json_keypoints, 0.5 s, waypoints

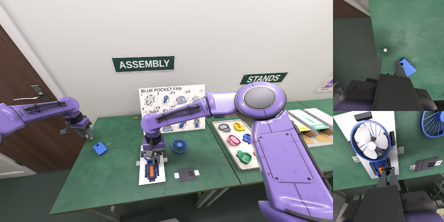R 394 -2 71, -26 0 -96, -3 -100 1, 11. L 608 382 70, -1 0 -100, -26 -97 1, 36. Base. Camera 135 -12 596, 76 -12 -64, -15 -99 0
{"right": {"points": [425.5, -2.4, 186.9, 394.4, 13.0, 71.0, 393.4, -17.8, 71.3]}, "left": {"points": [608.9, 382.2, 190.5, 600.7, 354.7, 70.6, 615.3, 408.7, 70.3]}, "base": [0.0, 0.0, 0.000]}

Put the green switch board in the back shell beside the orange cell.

{"right": {"points": [433.4, 20.5, 163.2, 402.9, 31.5, 47.3, 402.3, 11.5, 47.3]}, "left": {"points": [628.9, 390.9, 162.9, 621.9, 363.6, 43.0, 636.5, 417.7, 42.9]}}
